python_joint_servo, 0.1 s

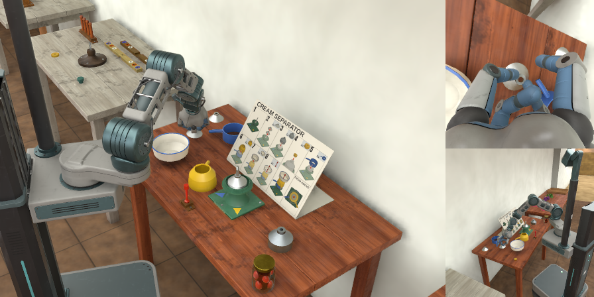R joints 29 -82 54 89 -14 9 67, 474 409 62, 8 51 -86, 99 -16 0, 17, tips 0 -15 156, 52 0 157, 0 22 161, 23 0 98. Torso joints 559. Base. Camera 197 -1358 1216, 18 80 -58, 98 -22 0
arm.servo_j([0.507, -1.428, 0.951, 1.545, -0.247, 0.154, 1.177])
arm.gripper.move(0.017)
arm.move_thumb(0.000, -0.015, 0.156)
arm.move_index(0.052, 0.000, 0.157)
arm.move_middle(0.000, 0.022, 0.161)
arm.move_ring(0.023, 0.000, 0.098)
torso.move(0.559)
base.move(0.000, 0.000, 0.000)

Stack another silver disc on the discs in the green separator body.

arm.servo_j([0.591, -1.479, 0.811, 1.661, -0.226, 0.169, 1.218])
arm.gripper.move(0.002)
arm.move_thumb(0.000, -0.009, 0.153)
arm.move_middle(0.000, 0.011, 0.157)
arm.move_ring(0.023, 0.000, 0.099)
